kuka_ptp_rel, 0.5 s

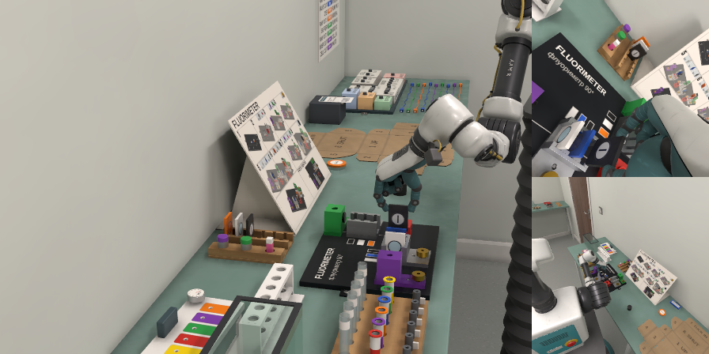R joints 31 2 80 -36 -113 61, 471 -340 107, -25 4 -97, 15 -98 -8, 22, tips 15 21 124, 15 71 125, 7 45 62, -10 42 56, -22 41 51. Torso joints 428. Base. Camera 1820 38 670, -84 -42 -34, -44 90 -3

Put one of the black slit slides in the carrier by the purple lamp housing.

PTP_REL {A1 -1.15, A2 -0.07, A3 -1.53, A4 0.58, A5 2.14, A6 1.72}
GRIP(7.2)
